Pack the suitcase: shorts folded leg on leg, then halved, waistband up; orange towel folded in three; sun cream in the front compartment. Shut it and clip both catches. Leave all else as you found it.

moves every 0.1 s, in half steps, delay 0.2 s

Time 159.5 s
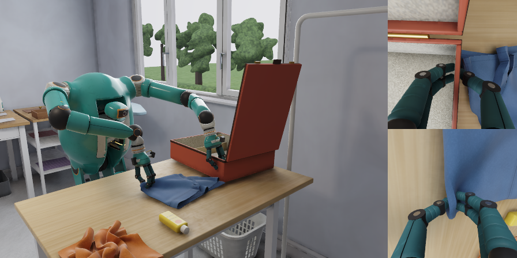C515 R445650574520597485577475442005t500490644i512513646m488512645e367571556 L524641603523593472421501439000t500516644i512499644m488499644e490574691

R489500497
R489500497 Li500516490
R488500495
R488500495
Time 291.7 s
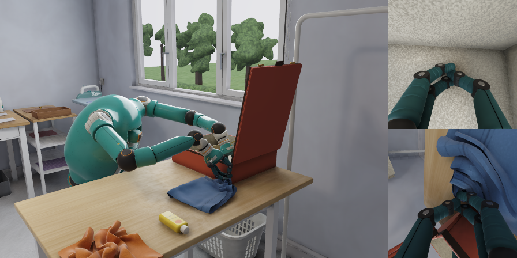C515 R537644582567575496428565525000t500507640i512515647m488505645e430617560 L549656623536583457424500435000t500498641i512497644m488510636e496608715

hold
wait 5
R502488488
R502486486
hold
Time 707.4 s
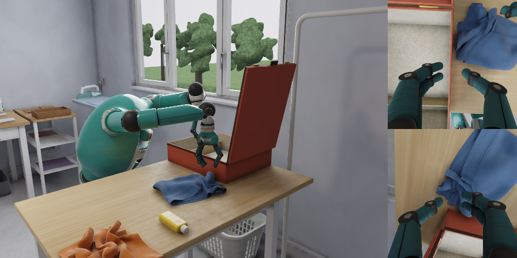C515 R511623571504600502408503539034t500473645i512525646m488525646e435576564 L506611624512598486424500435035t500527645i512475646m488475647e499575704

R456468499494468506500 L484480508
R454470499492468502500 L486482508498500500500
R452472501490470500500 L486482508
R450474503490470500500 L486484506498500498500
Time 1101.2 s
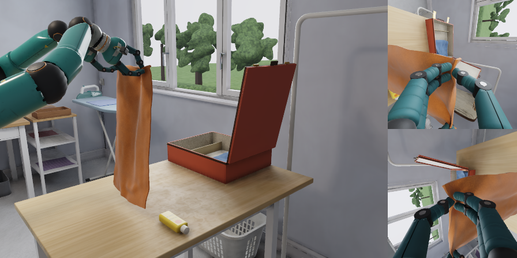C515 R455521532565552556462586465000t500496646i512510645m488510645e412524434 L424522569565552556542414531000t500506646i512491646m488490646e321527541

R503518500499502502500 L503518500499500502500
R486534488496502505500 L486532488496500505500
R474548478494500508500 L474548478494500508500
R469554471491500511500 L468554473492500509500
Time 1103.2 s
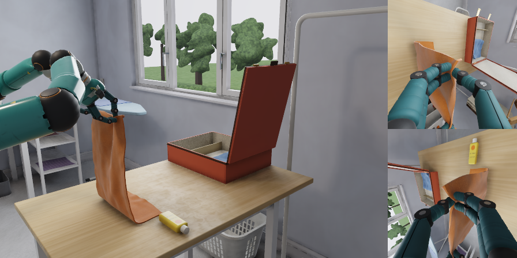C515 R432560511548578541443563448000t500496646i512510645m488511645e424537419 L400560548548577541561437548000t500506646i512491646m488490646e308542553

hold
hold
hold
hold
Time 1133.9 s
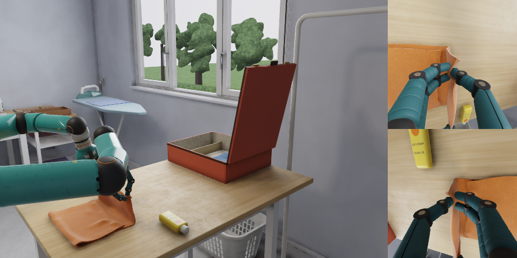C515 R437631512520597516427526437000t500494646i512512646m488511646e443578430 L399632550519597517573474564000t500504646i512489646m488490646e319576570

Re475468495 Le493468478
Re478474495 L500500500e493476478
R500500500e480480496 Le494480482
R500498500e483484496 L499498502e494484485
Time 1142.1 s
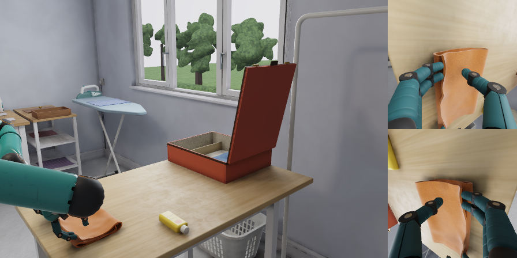C515 R402645482536588530433547443034t500474645i512525646m488525647e436584414 L365647520536588531567453558034t500527645i512475646m488475646e303583564

R497464497484500518500 L497462497484498518500
R503464503486500517500 L503464503486500517500
R509466508484500515500 L509464508486500517500
R512468510486500514500 L513466509486500514500
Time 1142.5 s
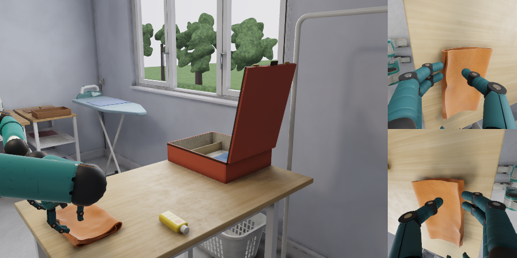C515 R400638480523595520428530438035t500473645i512525646m488526647e437576414 L363639519523595520572469562035t500527645i512475646m488475646e304574566

R514472512488500514500 L515472510487500512500
R512478510494500510500 L512480510492500509500
R511484509495500506500 L511486509495500506500
L506492505
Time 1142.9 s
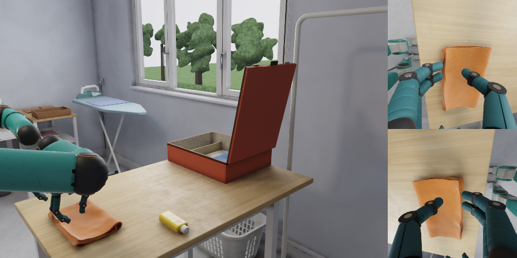C515 R402631482512599510425516436035t500473645i512525646m488526647e438571415 L365632520513599511575483564035t500527645i512475646m488475646e305569567

R502498504 L502496501
hold
R500500500
Rt500496500i500504500m500504500 Lt500505500i500495500m500495500
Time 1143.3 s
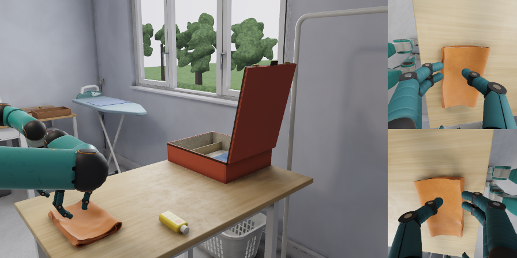C515 R403630483511599509425514436035t500473645i512525646m488526647e438571416 L366631521511599509575486565035t500527645i512475646m488475646e305569567

R503502497500494500500t500491500i500509500m500508500 L497502503499506502500t500509500i500491500m500491500
R504502495499484502500t500492500 L496502507500514503500
R505500494497476500500m500505500 L495500509502524504500t500504500
R506500492497470500500 L494500510502530504500
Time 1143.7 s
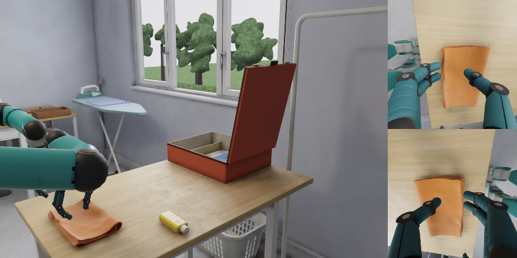C515 R404630482510599509428513431048t500467646i512532647m488532647e438570415 L366631522510599509578487561049t500534645i512468646m488468646e304568567

R508502491497468500500 L494500510500532503500
R509502489496468499500 L492500512499532504500
R508500491496466499500 L494500510500534506500
R506500492496466502500 L495502512502534504500
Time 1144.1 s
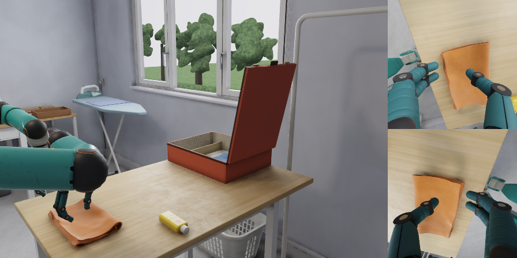C515 R406630480508599508450511414052t500465645i512534646m488534647e439569412 L364631525509599507592489537051t500535645i512466646m488466646e301567568

R506502492496468502500 L494502510502532504500e492486504
R506502492496468499500 L495500509499532504500
R505502494496466499500 L496500507499532504500
R505502494497466500500 L495500509502532504500
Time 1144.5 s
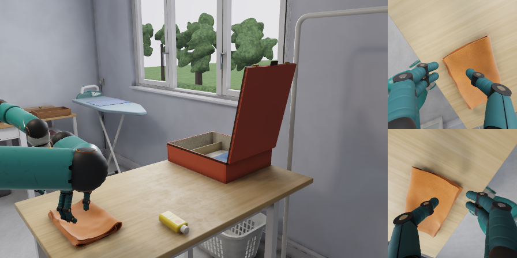C515 R407631478506600507473508404052t500465645i512534646m488534647e439568410 L363631527507600505599492513052t500535645i512466646m488466646e300564569

R505502494497468500500 L496500507502532504500
R504502495496468499500e501488498 L498500506502532504500
R503502497496468499500 L498502506502534504500
R501502498497468500500 L497502503499534504500
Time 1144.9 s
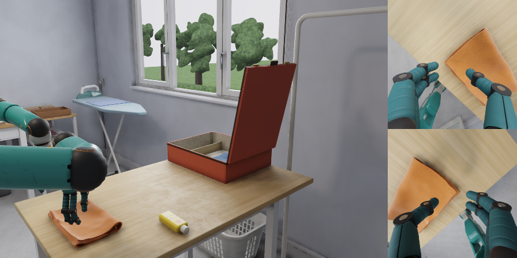C515 R408631477505600505495506400052t500465645i512534646m488534647e440566409 L362631528506600504599495491052t500535645i512466646m488466646e299564569

R501502498497468500500 L499502502499532504500
R501502498497466500500 L500502500502532504500
R501502498497466500500 L500502500502532501500
R500504500498468499500 L500502500502532501500
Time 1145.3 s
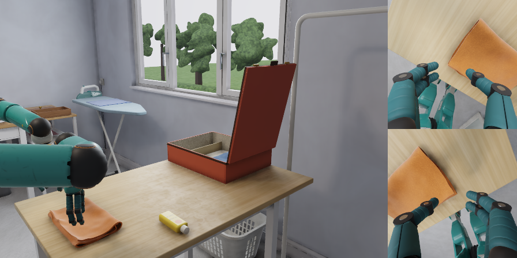C515 R408631477504600504520503402052t500465645i512534646m488534647e440566409 L362632528503600504594498466052t500535645i512466646m488466646e299563569

R499502502498468499500 L499502502502534501500
R500502500498466499500 L500502500502534501500
R500504500498466499500 L500504500502532501500
R500504500498468499500 L501504498502532501500
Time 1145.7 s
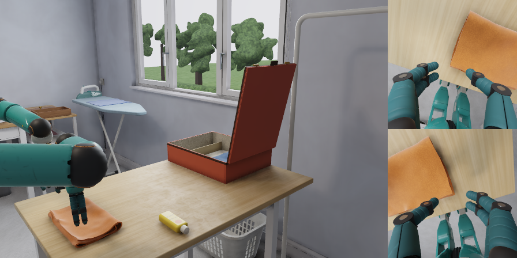C515 R408632477504600503544501410052t500465645i512534646m488534647e440565409 L362632529504600504582499443052t500535645i512466646m488466646e299563569

R500504500498468499500 L500504500502534501500
R500504500500468500500 L500504500502532501500
R500502500500480500500 L500502500499518502500
hold
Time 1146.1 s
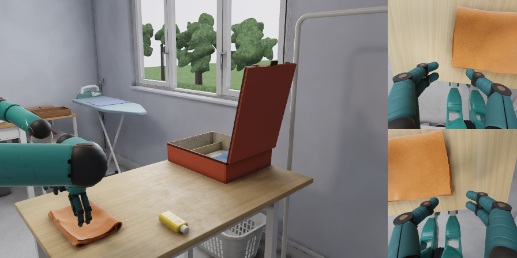C515 R408633477504600504565500424052t500465645i512534646m488534647e440565409 L362633529504600504566501425052t500535645i512466646m488466646e299563569

L500500500500500500500
hold
R500500500500498500500 L500500500500502500500
R499502502500486500500 L500502500501514498500
R499504502498474499500 L500504500503528500500e500492500
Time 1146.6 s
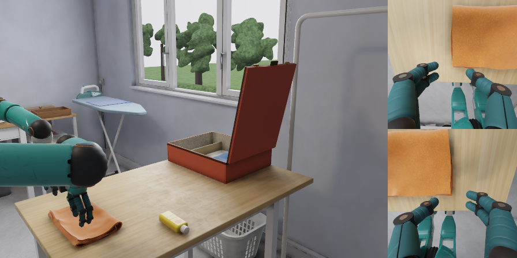C515 R408633477504600503568500426052t500465645i512534646m488534647e440565409 L362633528503600503563500423052t500535645i512466646m488466646e299563569

R500504500498468499500 L500506500502532501500
R500504500498468499500 L500504500502534501500
R500506500498468499500 L500506500502534501500
R500506500498466499500 L500504500502532501500
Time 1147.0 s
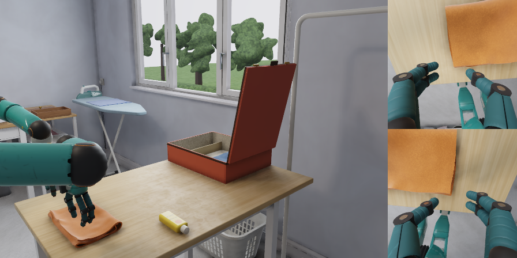C515 R408634477504600503582499443052t500465645i512534646m488534647e439565410 L362634528504600504544502410052t500535645i512466646m488466646e299562569

R500504500500466500500 L500504500502532501500
R502504501500468500500 L500506500502534501500
R500506500498468499500 L500506500502534501500
R499506502498466499500 L501506498502532501500
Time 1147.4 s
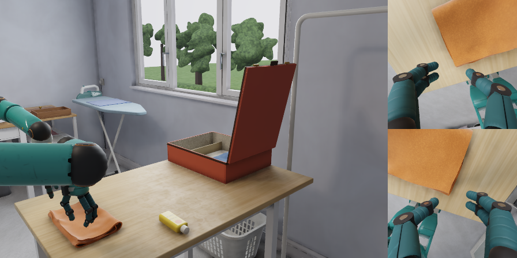C515 R408635477504600504594498466052t500465645i512534646m488534647e440565410 L362635528504600504520503402052t500535645i512466646m488466646e300562569

R497506503498466499500e500494506 L501506498502532501500
R497506503498468499500 L503506497500532503500
R496506505500468500500 L504508495500532503500
R496508505500466500500 L505508494502534501500
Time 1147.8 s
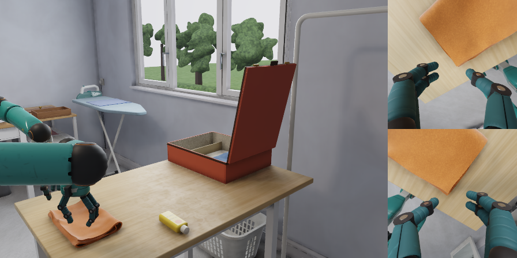C515 R408636478504600503599496488052t500465645i512534646m488534647e439564411 L362637528504600504498504400052t500535645i512466646m488466646e301562568

R493508505498466499500 L504508493502534501500
R492508506498468499500 L504508493502532501500
R494508508498468499500 L505508491500532500500
R494508508498466499500 L506508490500534500500
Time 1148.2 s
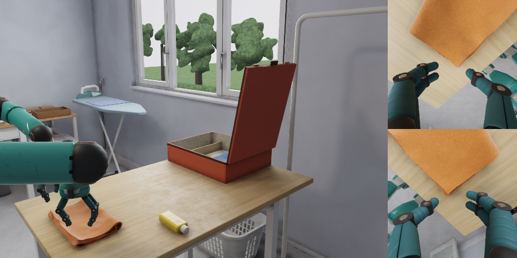C515 R406638479504600503599496513052t500465645i512534646m488534647e439565413 L363638527504600504472505404052t500535645i512466646m488466646e302563568

R491508508500466500500 L506510490502534501500e515496497
R489508509499468502500 L506510490502532501500
R491510508497468500500 L506508490500532503500
R491508511498468499500 L506508490502532501500
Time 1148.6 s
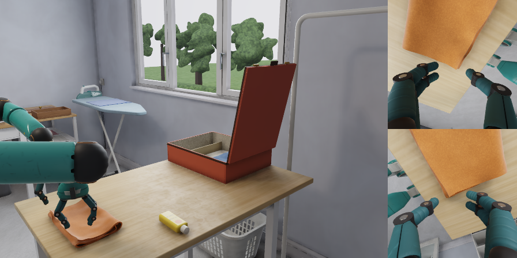C515 R404640480503600503592496538052t500465645i512534646m488534647e439566416 L364641524504600503449505414052t500535645i512466646m488466646e305563567

R491508511500470500500 L506510490502530501500
R492506506500474500500 L505508491502526501500
R495506503498482499500 L505506494502520501500
R496504505500488500500 L504504495500512500500
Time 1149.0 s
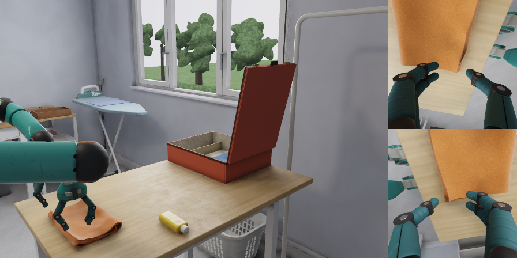C515 R402642483503600503581496559052t500465645i512534646m488534647e438567419 L366642522504600503430505429052t500535645i512466646m488466646e308564566

R497502503500492500500 L500502497500506500500
L498500499
hold
hold
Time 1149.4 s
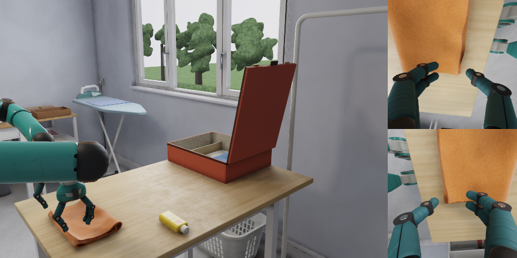C515 R402642483503600503576496565052t500465645i512534646m488534647e438567420 L366643521504600504424505435052t500535645i512466646m488466646e309564566

R500508500 L500506500
R500514500 L500514500
R500522500 L500524500499500502500
R500528500 L502528501
R500532500 L502530501
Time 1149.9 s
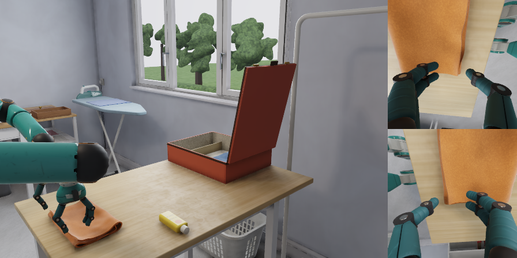C515 R402644483503600503576496565052t500465645i512534646m488534647e437569420 L366645521504600503424505435052t500535645i512466646m488466646e309566566

R500530500 L500530500
R500526500 L499528502
R500524500 L499522502
R500518500 L500518500
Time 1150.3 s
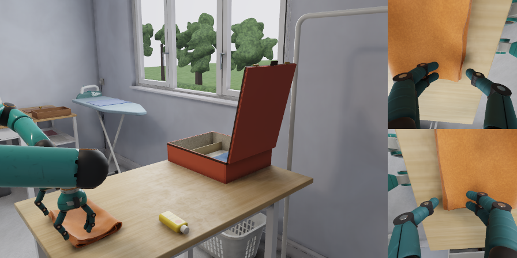C515 R402652483503600503576496565052t500465645i512534646m488534647e437573420 L366652521503600503424504435052t500535645i512466646m488466646e310570565

R500512500 L500512500
R500506500 L500506500
hold
hold
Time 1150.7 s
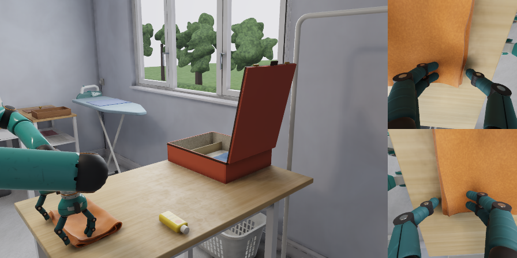C515 R402654483503600503576496565052t500465645i512534646m488534647e436574421 L366655521503600503424504435051t500535645i512466646m488466646e310572565

hold
R500502500 L500502500i500500501
R500504500 L500504500m500500501
hold
R500504500 L500504500
R500506500i500500501m500501500
hold
L500506500
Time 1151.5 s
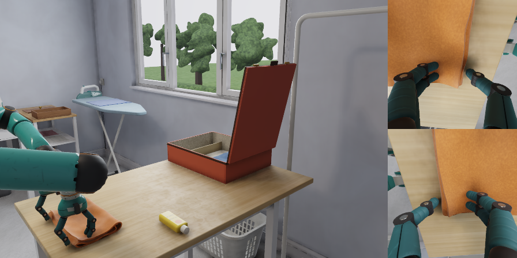C515 R402655483504600503576495565052t500465645i512534646m488534646e436575421 L366655521504600503425505435051t500535645i512466647m488466647e310572565

hold
L500504500
hold
Rm500501501
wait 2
Rt500505500i500495500m500495500 Lt500495500i500505500m500505500
hold
Rt500505500i500495500m500495500 Lt500495500i500505500m500505500
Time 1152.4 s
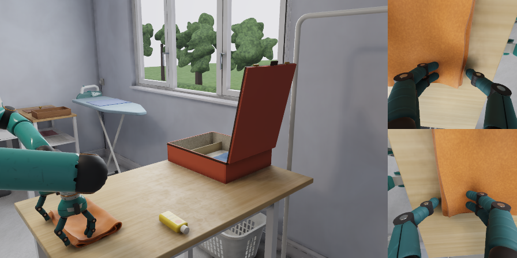C515 R402655483504600503576495565048t500467646i512533647m488533647e436575421 L367655521504600504425505435048t500533645i512467647m488467647e310572565

Rt500505500i500494500m500495500 Lt500495500i500505500m500505500
Rt500505500m500495500 Lt500495500i500505500m500505500
R497506497499500502500t500505500i500494500m500495500 Lt500495500i500505500m500505500
Rt500505500i500494500m500495500 Lt500495500i500506500m500506500
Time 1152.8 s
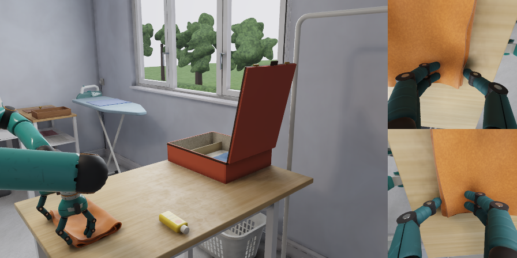C515 R402655484504600503576495565039t500473646i512529647m488529647e436575421 L367655522504600503425505435039t500527645i512470647m488470647e310572565

Rt500505500i500494500m500495500 Lt500495500
Rt500505500i500494500m500495500 Lt500495500i500506500m500506500
Rt500505500i500494500m500495500 Lt500495500i500506500m500506500
Rt500506500i500494500m500495500 Lt500495500i500506500
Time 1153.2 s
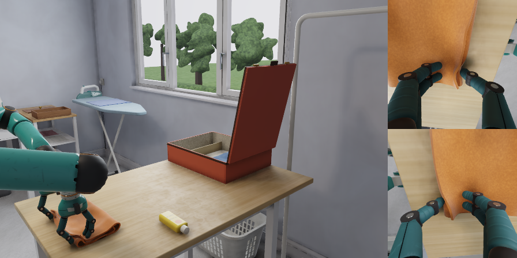C515 R402655484504600504576494565031t500477646i512526647m488526647e436575421 L367655522504600503425505435031t500522646i512473647m488473647e310572565

Rt500506500i500493499m500495500 Lt500495500i500506500m500506500
Rt500506500i500493499m500495500 Lt500494499i500507499m500506499
Rt500506500i500493499m500495500 Lt500494499i500507499m500507499
Rt500506500m500495500 Lt500498499i500502499
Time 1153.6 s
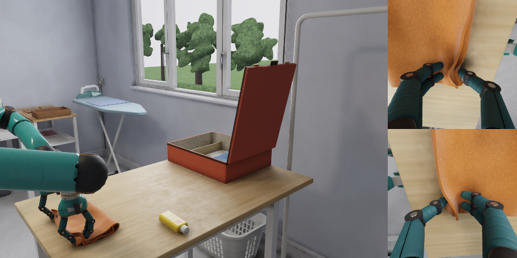C515 R402655484504600504576494565021t500484646i512522647m488522647e436575421 L367655521504600503425505435024t500518646i512477647m488477647e310572565

Rt500506500i500494500m500494500
Rt500507500i500494500 Lt500493497i500506498m500505498
Rt500507499i500497499m500498499 Lt500482493i500515496m500513496
Rt500504498i500497499m500497499 Lt500473486i500522492m500521492
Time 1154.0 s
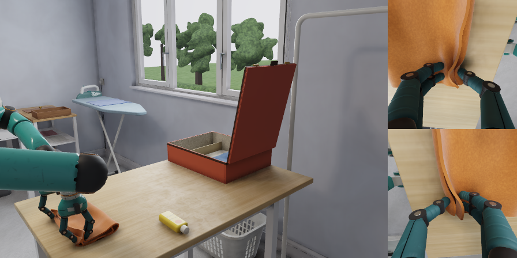C515 R402655484504600504576495565014t500489647i512520648m488521647e436575421 L367655521504600503424505435021t500517645i512478646m488479646e310572565

Rt500514493i500488496m500488496 L497504500t500474486i500521492m500521492
R500506497t500523487i500480493m500480493 Lt500476487
Rt500528482i500475490m500474490 L499506502499500502500
Rt500525484m500478491
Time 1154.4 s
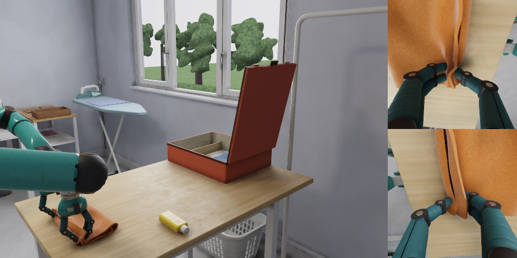C515 R402655483504600503576495565005t500494644i512516646m488518646e436575421 L367655521504600503424505435010t500511643i512484644m488484644e310572565

R501506498
Rt500524485
R501508498
hold
R501506498
hold
hold
hold
hold
hold
R501508498
hold
R501506498
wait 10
R503500500 L499500502
R503492500500500500500 L499492502
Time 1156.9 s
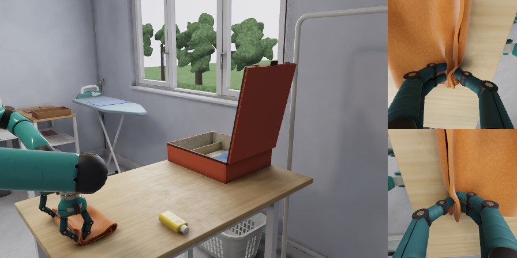C515 R401655483504600503576495565002t500495644i512514645m488514645e436575421 L367655521504600503424505435010t500511643i512484644m488484644e310572565

R504480501 L500480503
R506470502501500498500 L503470505501498498500i500517494
R506466502 L505466504503500497500
R505468504500500497500 L505468504503500500500
